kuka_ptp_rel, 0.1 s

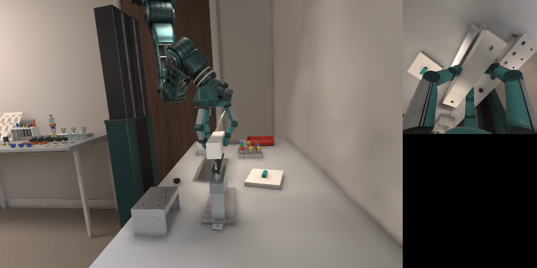R joints 62 22 95 36 -96 124, 344 -354 189, 0 0 -100, -100 -8 0, 48, tips 0 -27 155, 30 17 153, -30 17 154. Torso joints 826. Base. Camera 459 -938 317, -25 95 -18, 97 24 -7

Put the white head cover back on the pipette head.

PTP_REL {A1 -0.03, A2 -0.08, A3 -0.01, A4 -0.06, A5 0.22, A6 0.16}
GRIP(32.9)
